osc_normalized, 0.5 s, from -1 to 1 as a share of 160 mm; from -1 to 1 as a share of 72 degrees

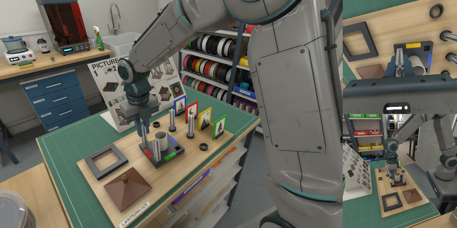R 517 132 97, 0 0 -100, 18 -98 0, 15. Camera 49 236 492, 75 -34 -57, -43 -90 -2

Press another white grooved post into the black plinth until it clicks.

[-0.005, -0.001, 0.000, 0.000, 0.000, -0.002, 0.48]
